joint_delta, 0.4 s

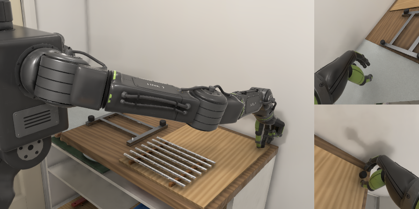R joints 71 40 -74 41 71 -44 10, 681 -431 29, 2 -1 -100, 99 -13 2, 36, tips 15 21 125, 24 72 125, 5 73 125, -10 40 66, -21 39 60. L joints 91 75 -100 112 75 -46 21, 470 306 104, -1 -1 -100, -93 38 0, 28, tips 15 -25 125, 23 -68 126, 6 -69 126, -10 -40 66, -21 -39 59. Torso joints 404. Base. Camera -284 -731 524, 72 59 -37, 65 -76 4

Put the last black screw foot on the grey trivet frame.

R505477504461516490470491t500506500i500493500m501496501r500500499l500500500 L500498500498501500499501t500500500i500499500m500500500r500500500l500500500 B500500500
